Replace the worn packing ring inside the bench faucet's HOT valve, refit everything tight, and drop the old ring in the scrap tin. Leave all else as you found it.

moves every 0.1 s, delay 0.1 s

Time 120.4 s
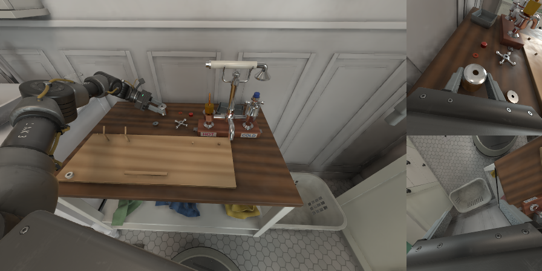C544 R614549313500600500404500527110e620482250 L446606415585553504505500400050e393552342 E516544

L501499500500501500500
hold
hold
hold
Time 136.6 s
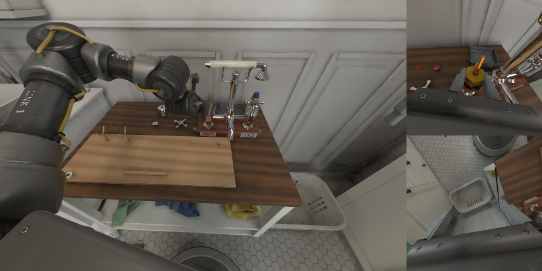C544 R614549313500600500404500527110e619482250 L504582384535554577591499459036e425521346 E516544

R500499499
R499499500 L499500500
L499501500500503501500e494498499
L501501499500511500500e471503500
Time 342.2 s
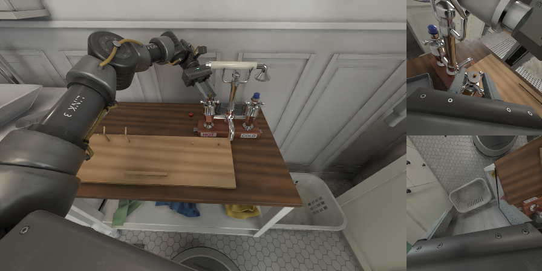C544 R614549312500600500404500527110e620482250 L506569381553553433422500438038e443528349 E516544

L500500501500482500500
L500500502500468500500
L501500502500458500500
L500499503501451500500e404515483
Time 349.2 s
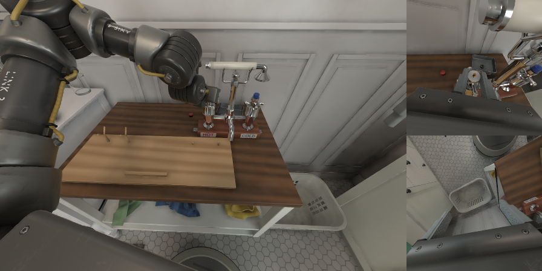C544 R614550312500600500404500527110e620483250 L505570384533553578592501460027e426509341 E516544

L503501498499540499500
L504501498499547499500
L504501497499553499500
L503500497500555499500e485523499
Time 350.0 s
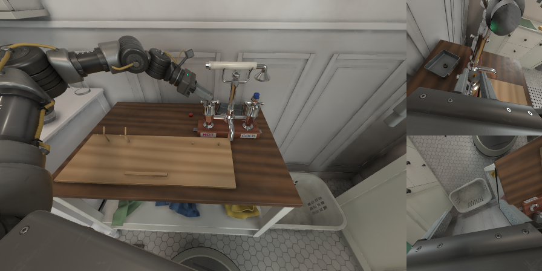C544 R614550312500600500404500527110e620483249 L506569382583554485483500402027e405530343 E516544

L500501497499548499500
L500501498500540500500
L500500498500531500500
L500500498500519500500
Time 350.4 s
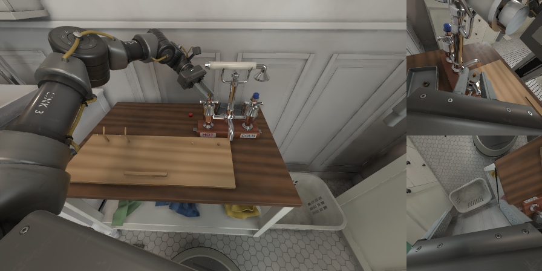C544 R613550313500600500404500527110e619482250 L505569381564553444434500425026e431526348 E516544

L500500498500509500500
L501500498
R500500498
L501500499
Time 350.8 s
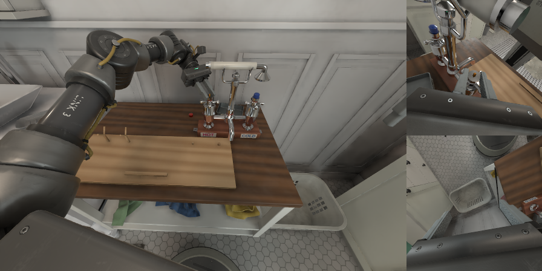C544 R614549313500600500404500527110e620483250 L505569381553553434422500438026e443528349 E516544

R501500499
hold
L501500499500500500512
hold
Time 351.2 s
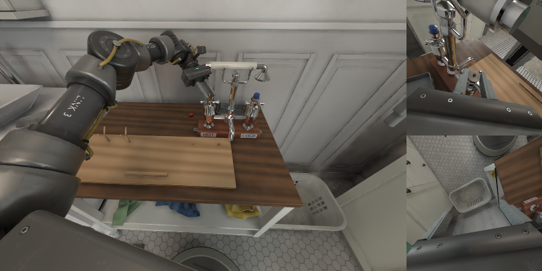C544 R614549312500600500404500527110e620483250 L505569381553553434422500438026e443528349 E516544

hold
hold
L500500500499498500500
L501500500499489500500
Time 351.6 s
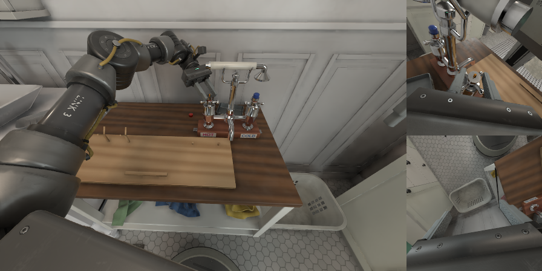C544 R614550312500600500404500527110e620483250 L505569381553553434422500438038e443528349 E516544

R499499500 L501500501500478500500
L500500501500466500500
L499500502500457501500
L498499503500452501500
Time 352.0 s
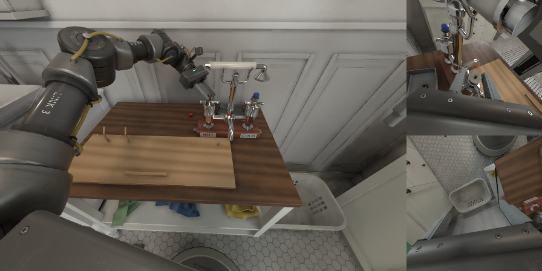C544 R614549312500600500404500527110e619482250 L506570381568553449440500420038e426526348 E516544

R500500500 L499498504501449501500e424521480
L501497504501447500500e441513479
L501497502500446499500e464499483
L500498502500445499500
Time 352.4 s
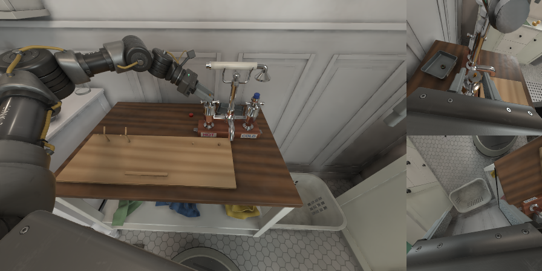C544 R614549312500600500404500527110e620482250 L507570382584554508510500400038e394534340 E516544

L498499503500445500500
L498500503501449500500e543463508
L498499503501454500500
L498499502501459501500
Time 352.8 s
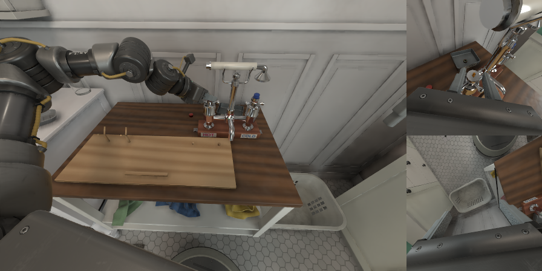C544 R614549312500600500404500527110e620483250 L506570383564554555566499425038e400527341 E516544

L498498502501465501500e585447497
L499498502501471501472e580450488
L498498502501481501500
hold
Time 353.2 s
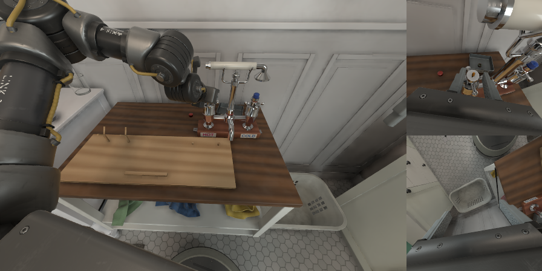C544 R614549312500600500404500527110e620482250 L505570383533553578592499462038e428508340 E516544

hold
L501500500500499500500
hold
L501500500500500500500
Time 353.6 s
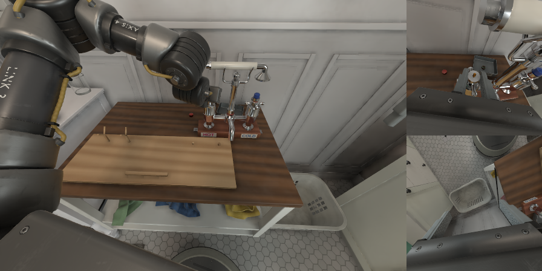C544 R614549312500600500404500527110e620482250 L505569384525553581595500470027e435504339 E516544

L501500500500505500500
L502501500499511500500
L502501500499519500500e449520506
L503501499499525500500
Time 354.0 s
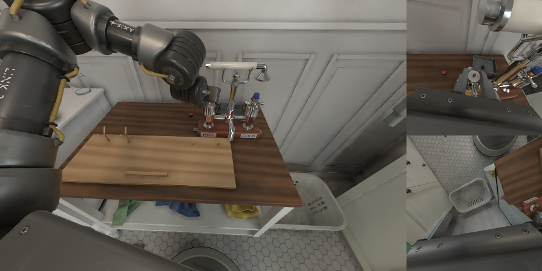C544 R614549312500600500404500527110e620482250 L505569384530553579593500464027e430506340 E516544

L503502499499530500500
L503501499499532499500
R502501500 L503501499499534499500
L503501498500534499500
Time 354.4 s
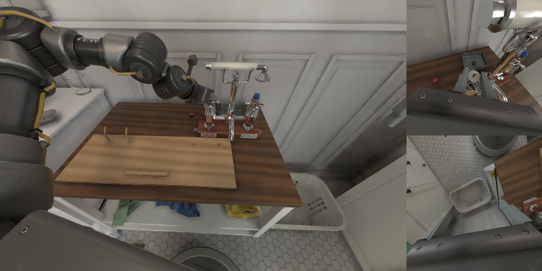C544 R614550312500600500404500527110e621483250 L506570384556553563574501433027e406520340 E516544

L503501498500534499500e473524494
L503501498500534500500
L503501498500534500500
L503501498500533500500
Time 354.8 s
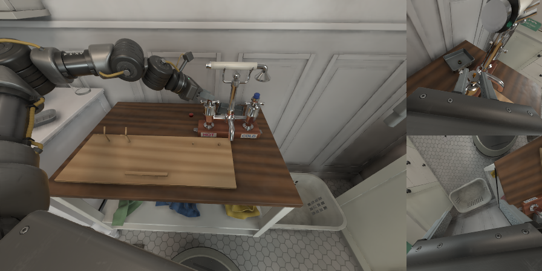C544 R614549312500600500404500527110e620482250 L506569383580553527531500405027e393530338 E516544

L503501498500533500500
R500500500 L502501498500533500500
L502501498500534500500
L501502498499533500500
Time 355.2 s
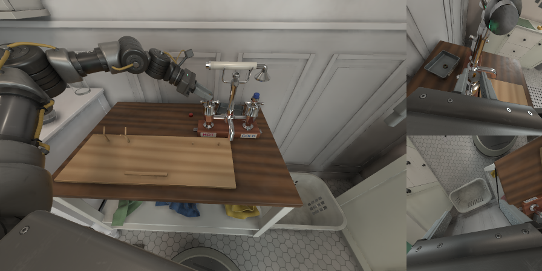C544 R614549312500600500404500527110e620482250 L506569382584553489487500401027e402530342 E516544

L501502498499533500500
L501502498500532500500
L501502498500531501500
L501501498500529501500
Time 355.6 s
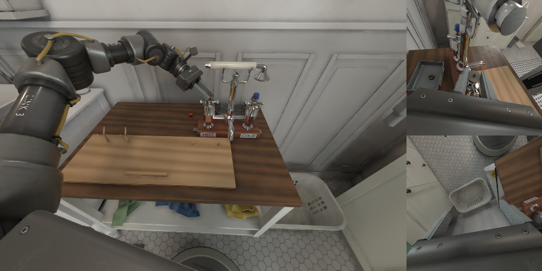C544 R614549313500600500404500527110e620482250 L505569381573553457449500414027e418527347 E516544

L500501498500524501500
L500501498500518501500
L501501498500510500500
hold
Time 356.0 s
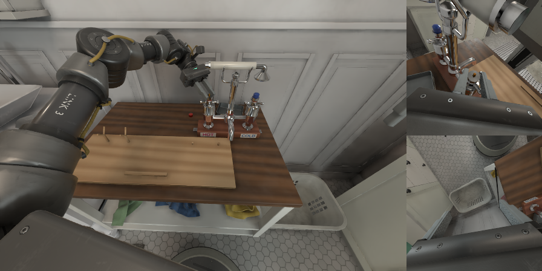C544 R614549312500600500404500527110e619482250 L505569381553553434422500437027e442528349 E516544

hold
hold
hold
L500500499
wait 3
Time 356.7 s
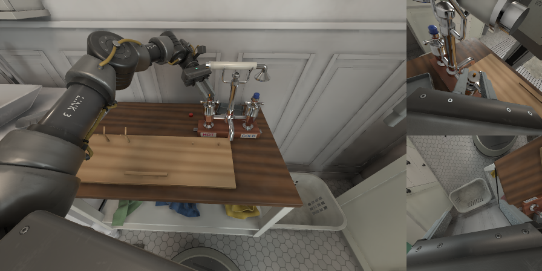C544 R614549313500600500404500527110e620482250 L505569381552553433421500438027e442528349 E516544

L500500500
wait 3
L500500499500500500511
hold
hold
L500499500
L500499500500498500500
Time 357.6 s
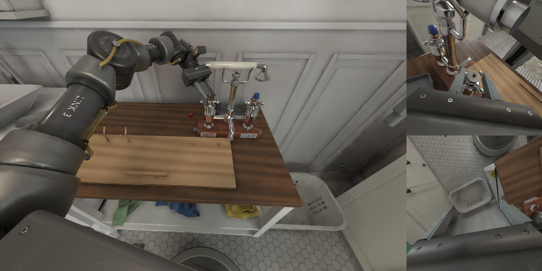C544 R614549313500600500404500527110e620482250 L505569381552553433421500438038e442528349 E516544

L501501500500490500500
L502502500499480500500
L502501501499468500500
R499499499 L501500502500459500500
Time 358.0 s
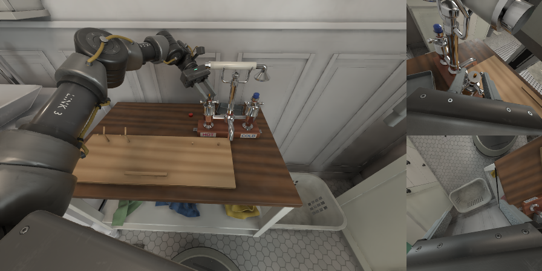C544 R614550312500600500404500527110e619482250 L506570381563553443433500426038e428526348 E516544

L500499503501453501500
L499498503501450501500
L500498504500447500500
L500498503500445500500
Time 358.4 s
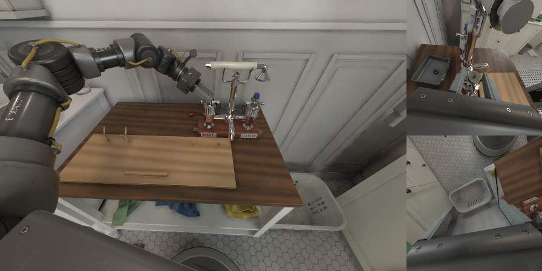C544 R614549312500600500404500527110e620482250 L507570382582554482479500402038e404532344 E516544

L499499503500443500500e483492490
L498499503501442500500
L498499503501445500500
L499499502501452500500
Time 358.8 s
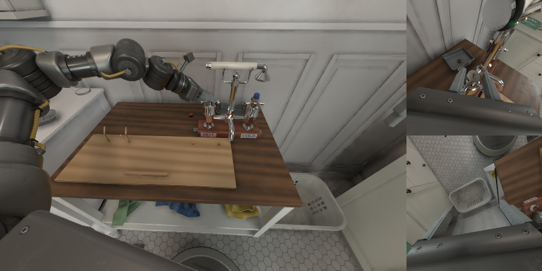C544 R614549312500600500404500527110e620483250 L506570383573554542550499414038e395531340 E516544

L499498503501459500500
L499498502501465500500e585446497
L498498502501470501472e581447487
L497498502501481501500
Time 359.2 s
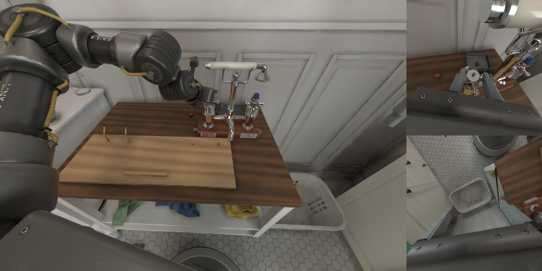C544 R614550312500600500404500527110e620483250 L505570383539553575589499454038e421514342 E516544

Le528482491
L500499501
hold
L501499501500504500500
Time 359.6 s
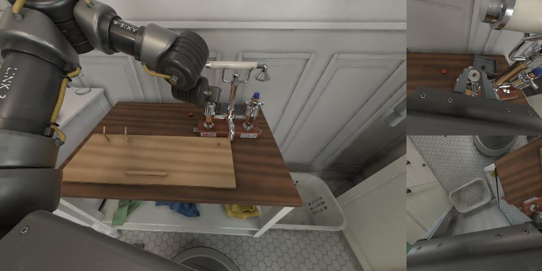C544 R614549312500600500404500527110e620482250 L505569384526553581595500469026e434504339 E516544

L502500500500510500500
L502500500500518500500
L503500500500525500500
L503500500500530500500e428540502
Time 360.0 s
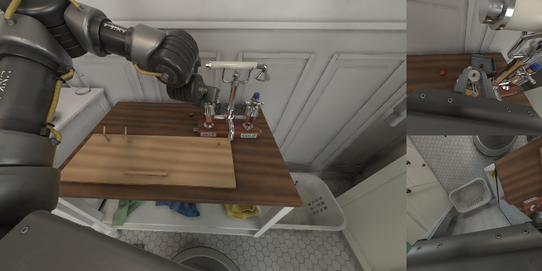C544 R614549312500600500404500527110e620482250 L505569384535553577591500458026e425508340 E516544

L503500499500533499500
L503500499500534499500
L503500498500534499500
L502500498500533499500
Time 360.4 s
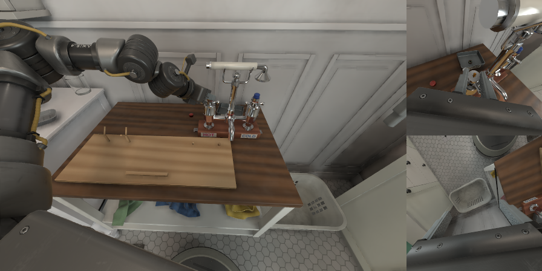C544 R614549312500600500404500527110e620483250 L506570383563554556566500425025e400524340 E516544

L502500498500533499500e486515497
L502500498500534499500
L502500498500534499500
L502500498500533500500
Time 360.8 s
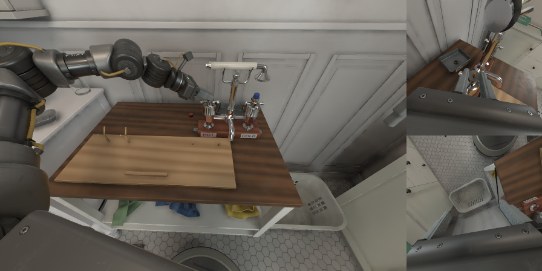C544 R614549312500600500404500527110e620483250 L506570382582553522526500403025e393531338 E516544

L502500498500532500500
L502501498500533500500
L502501497500533500500
L502501497500533500500
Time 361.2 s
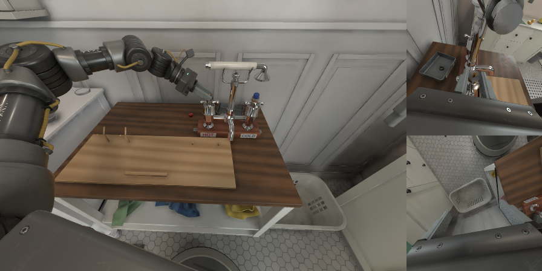C544 R614549312500600500404500527110e620482249 L506570382582553479475500403025e406529344 E516544

L501501497500533500500
L501501498500532500500
L501501498500529500500
L501500498500523500500
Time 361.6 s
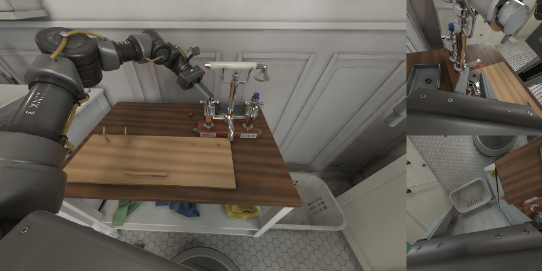C544 R614550312500600500404500527110e620483250 L505570381565553446436500423025e431526348 E516544

L501500498500517500500
L501500498500510500500
hold
hold
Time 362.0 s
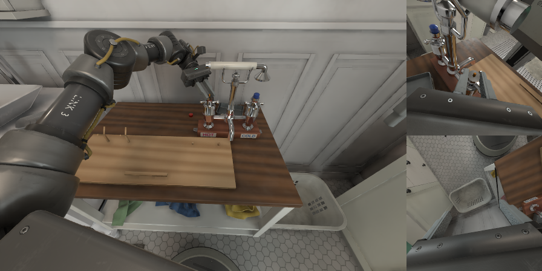C544 R614550312500600500404500527110e620482249 L505570381553553434422500438025e442528349 E516544

hold
hold
L500499499500500500500
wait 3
L500499499
hold
hold
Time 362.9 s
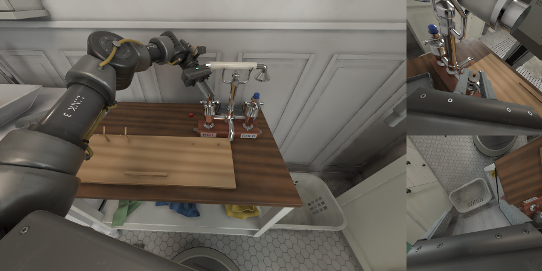C544 R614550312500600500404500527110e620483250 L505570381552553434421500438025e443528349 E516544

hold
L500499499500500500513
hold
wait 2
L500501500500498500500
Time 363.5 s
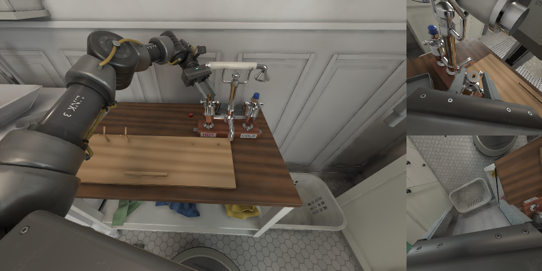C544 R614549312500600500404500527110e620483250 L505569381552553434421500438038e443528349 E516544

L501501501500490500500
L502501501499481500500
L502501501499468500500
L501501501500459500500
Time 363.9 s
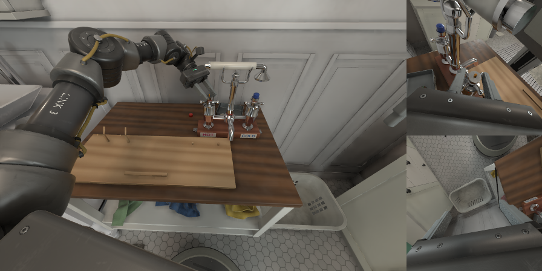C544 R614550312500600500404500527110e620483250 L506570381563553442433500426038e435527349 E516544

L499499502501452501500
L498498503501450501500
L500497504501448500500
L501498504500445500500
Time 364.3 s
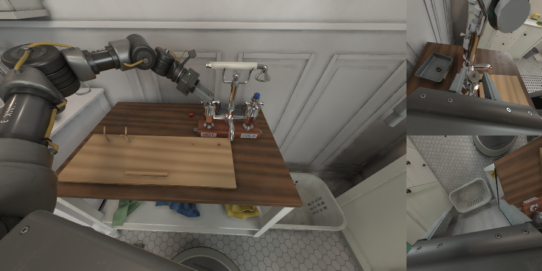C544 R614549312500600500404500527110e620483250 L507570382584554497497500400038e398534342 E516544

L500499503500443500500e483492490
L498499503500442500500
L497499503501445500500
L499499503501452500500
